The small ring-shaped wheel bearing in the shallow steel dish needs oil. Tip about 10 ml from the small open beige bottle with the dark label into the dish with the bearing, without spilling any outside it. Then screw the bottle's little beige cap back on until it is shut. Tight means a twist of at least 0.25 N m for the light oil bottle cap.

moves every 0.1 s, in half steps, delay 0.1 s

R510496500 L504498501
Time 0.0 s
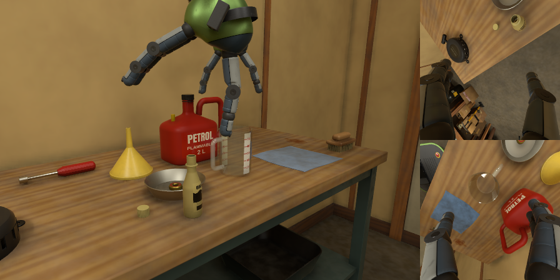C514 R512511437500600500401500512126t500425646i512574647m488574647e576424440 L488510349452588505587548490126t500575645i512426647m488426647e586454337

R508498500500500502500
R503502497499502506500
R496510491497504512500
R489520485496506518500
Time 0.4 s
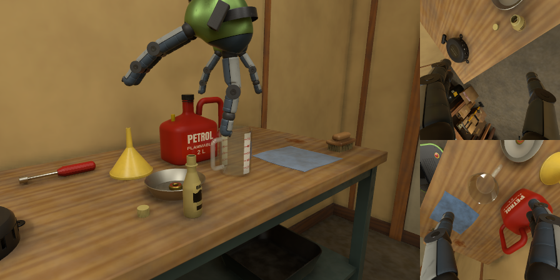C514 R511511437499600500401499512126t500425646i512574647m488574647e576425440 L488510349453588505587548490126t500575645i512426647m488426647e586454338

R485524478495508523500
R485526476492508527500
R489522475491508529500
R493516478492508527500
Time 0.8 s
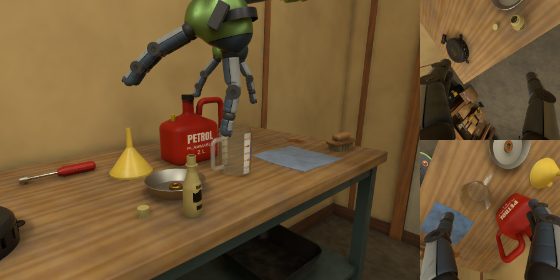C514 R508515434488599497402489516126t500425646i512574647m488574647e582435439 L488511349453588506587548490126t500575645i512426647m488426647e586454338

R496510483493506521500
R500504490495504513500
hold
hold
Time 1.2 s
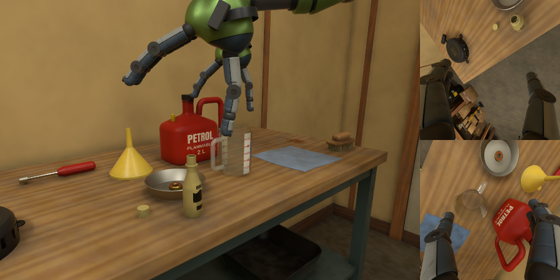C514 R507517431476597494405478520126t500425646i512574647m488574647e589445439 L488510349453588506587548490126t500575645i512426647m488426647e586454338

R502498500500500502500
hold
hold
hold
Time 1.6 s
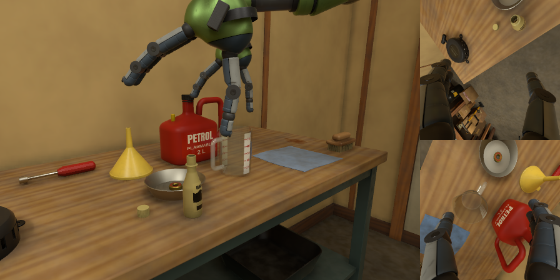C514 R506518431474596493405476520126t500425646i512574647m488574647e590446439 L488510349453588506587548490126t500575645i512426647m488426647e586454338

hold
R506496499
R508496500
hold
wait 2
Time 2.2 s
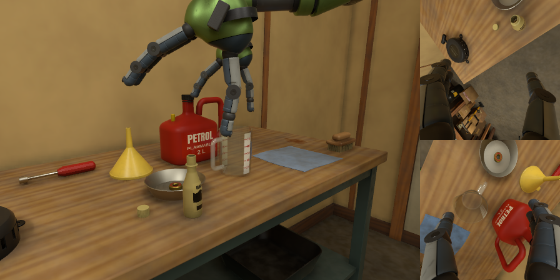C514 R507517431474596493405476520126t500425646i512574647m488574647e591447439 L488511349453588506587548490126t500575645i512426647m488426647e586454338

Rt500501500i500499500m500499500 Lt500499500i500501500m500501500
R501500496499502506500t500509500i500491500m500491500 L500500500500504502500t500491500i500509500m500509500
R498504491497506512500t500512500i500488500m500488500 L497502503501510506500t500488500i500512500m500512500
R492510482493510521500t500511500i500489500m500489500 L494506507502522511500t500489500i500511500m500511500
R488514473489514530500t500510499i500490499m500490499 L491510510503532515500t500489500i500511500m500511500
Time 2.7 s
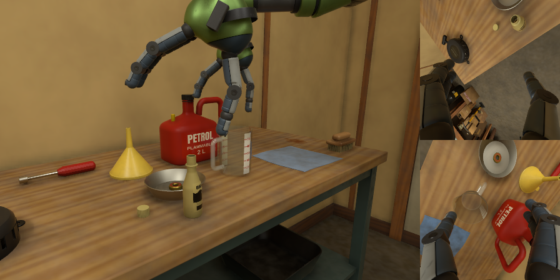C514 R507518430472596493406474521116t500433646i512566647m488566647e592448439 L488511349452587506587548488117t500568646i512434647m488434647e586454337

R487518466485518538500t500511500i500489500m500489500 L489512512500538516500t500489500i500511500m500511500
R488518462482520541500t500511500i500489500m500489500 L486514515500542518500t500489500i500511500m500511500
R491516461480522541500t500512500i500488500m500488500 L486514517498544518500t500489500i500511500m500511500
R493514461478522540500t500511500i500489500m500489500 L486516517498546518500t500489500i500511500m500511500
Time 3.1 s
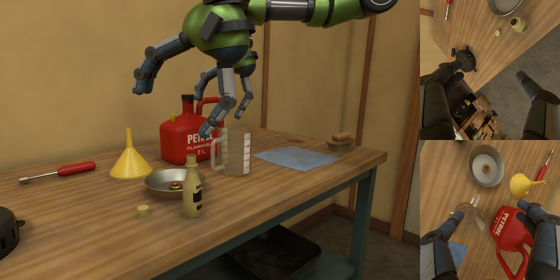C514 R504520425455589490414460532091t500446646i512553647m488553647e601456438 L486513351447583517578556473091t500555646i512447647m488447647e588456337

R497512460476524540500t500511500i500489500m500489500 L486516515496546518500t500489500i500511500m500511500
R503510462475524537500t500502500i500499500m500499500 L486518515496546518500t500489500i500511500m500511500
R510506459473526535500t500510499i500492499m500492499 L486516515494544517500t500489500i500512500m500512500
R513504460472526532500t500505500i500495500m500495500 L486516515494544517500t500488500i500512500m500512500
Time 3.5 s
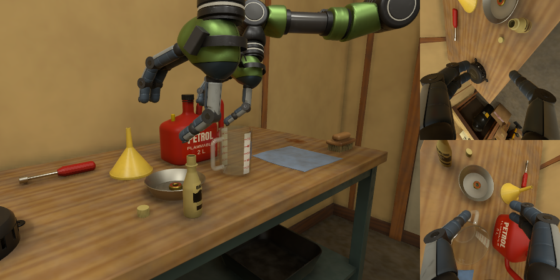C514 R502523419435575487430447548067t500457646i512542647m488542647e613465438 L483516354445578530563562453066t500542646i512459647m488459647e589457337

R520502459468526532500t500509499i500493499m500493499 L486514515492544517500t500492500i500507500m500507500
R524498460466526529500t500501500i500498500m500498500 L486514517491544514500t500493498i500505499m500505499
R530496460465524525500t500499500 L486514515491544514500t500496500i500504500m500504500
R531494464466522521500 L486512515491540514500t500494499i500505499m500505499
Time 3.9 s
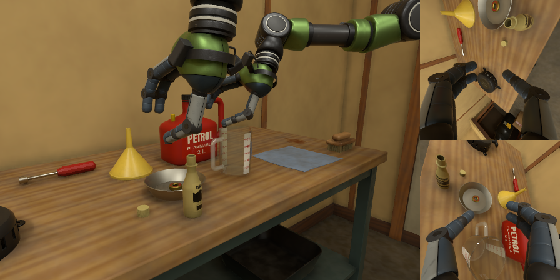C514 R504523412421560487448446567055t500464645i512536646m488536646e625471437 L480519357447575541543565437044t500531646i512469647m488469647e588456336

R529494472472518516500 L491508512491532512500t500487497i500510498m500510498
R523494481478514513500 L494506509494524509500t500498500i500502500m500502500
R515496489 Lt500503501
hold
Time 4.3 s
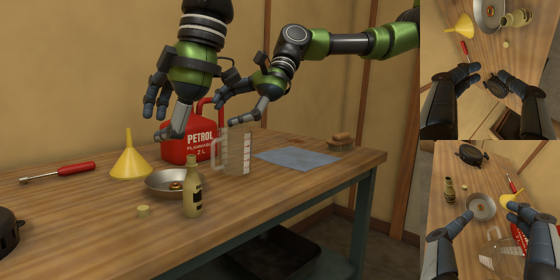C514 R508522407414550487462454580057t500462645i512537646m488537646e635475437 L478520359451574547525563427027t500521644i512477645m488477645e586454337

R504498499498500501500
L502498500t500501500
R502498500
hold
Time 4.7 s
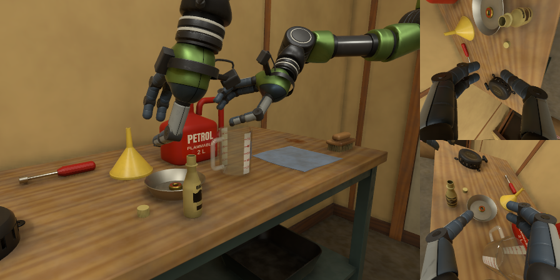C514 R509522406413548487463456582057t500462645i512537646m488537646e636475437 L477521359452573548522563426036t500527646i512474646m488474646e586454337

hold
hold
R500498500 L506496501
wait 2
L504496501
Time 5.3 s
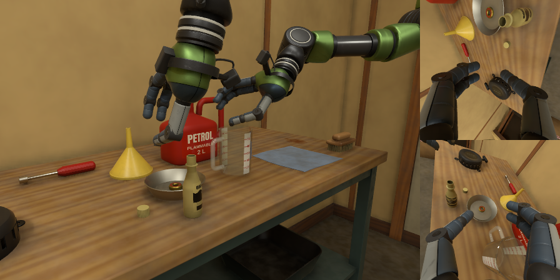C514 R508522406413548487463456582057t500462645i512537646m488537646e636475437 L478521360452573548522563426036t500527645i512474646m488474646e586454337

hold
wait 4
Re496506499 Le498504501
hold
R502498499e498518500 Le500518500
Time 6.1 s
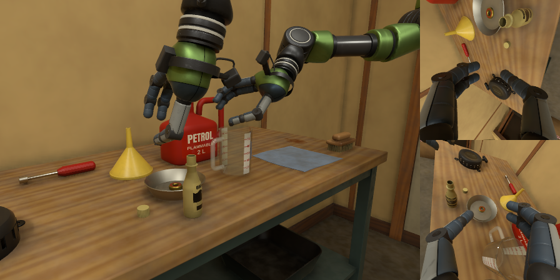C514 R508522406413548487463456582057t500462645i512537646m488537646e636475437 L478520360452573548522563426036t500527645i512474646m488474646e586455337

Re498522500 L502496500e500522500
Re498530500 Le500530500
R502496500e498532500 Le500532500
Re498534500 Le498534500
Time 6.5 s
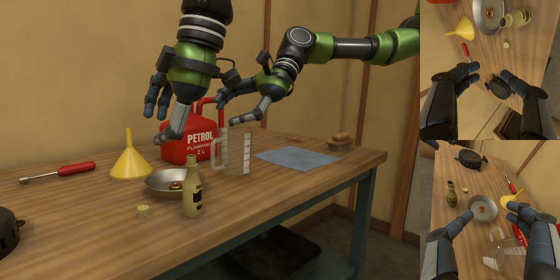C514 R508522406413548487463456582057t500462645i512537646m488537646e636479437 L478520360452573548522563426036t500527645i512474646m488474646e587458337

Re498538500 Le498536500
Re496542499 Le498540501
Re496544499 Le498544501
Re494548499 Le496546501
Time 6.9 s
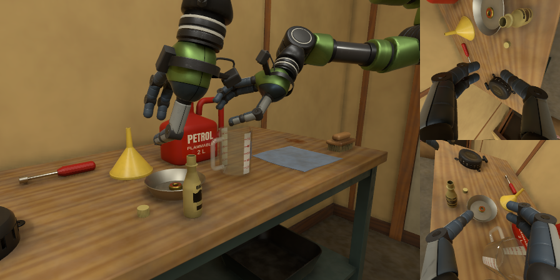C514 R508522406413548487463456582057t500462645i512537646m488537646e637485437 L478520360452573548523563426036t500527645i512474646m488474646e587465337

Re494550501 L502496500e496546501
Re492552500 Le494548501
Re490552500 Le492548500
Re490552500 Le491548502
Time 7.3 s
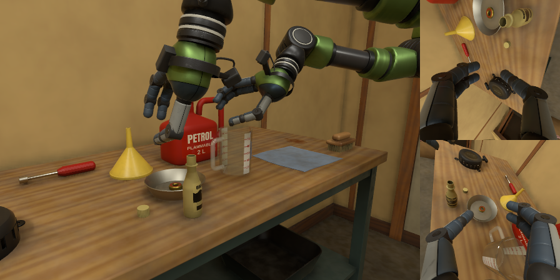C514 R508522406413548487463456582057t500462645i512537646m488537646e636493437 L478520360452573548522563426036t500527645i512474646m488474646e587473337

Re488552499 Le489546502
Re486552499 Le489546502
R502498500e486552499 Le489546502
Re484552498 Le487544501
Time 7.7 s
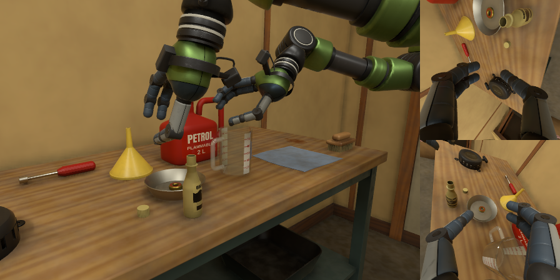C514 R508521406413548487463456582057t500462645i512537646m488537646e635502437 L478520360452573548522563426036t500527645i512474646m488474646e586481337

Re484550498 Le487544501
Re482550498 Le485542503
Re480550497 Le485542503
Re480550497 Le485542503
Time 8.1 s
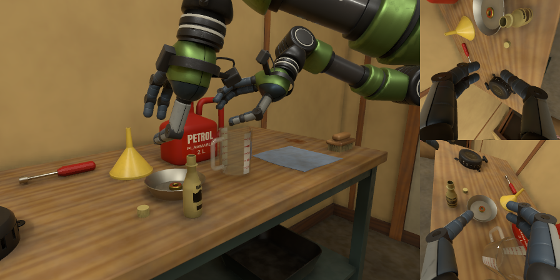C514 R508521406413548487463456582057t500462645i512537646m488537646e633511437 L478520360452573548522563426036t500527645i512474646m488474646e584489337

Re478550497 Le483540502
Re478548497 Le483540502
Re476548498 Le483538502
R502498500e476546498 Le483538502
